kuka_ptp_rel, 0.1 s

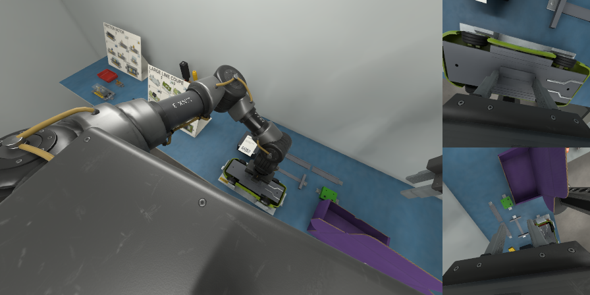R joints 126 54 -125 123 -76 15 82, 430 -378 1220, 0 -1 -100, -95 31 0, 45. L joints 77 -8 -121 93 -62 -14 5, 373 -16 926, 0 1 -100, -10 -99 -1, 71. Torso joints 938. Base. Camera 109 30 1616, 44 22 -87, 45 -89 0

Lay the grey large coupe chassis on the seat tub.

R: PTP_REL {A1 0.03, A2 -0.05, A3 0.03, A4 0.10, A5 -0.01, A6 0.01, A7 0.14}
L: PTP_REL {A1 -0.01, A2 0.15, A3 -0.02, A4 0.37, A5 -0.01, A6 -0.21, A7 0.17}
L: GRIP(61.5)
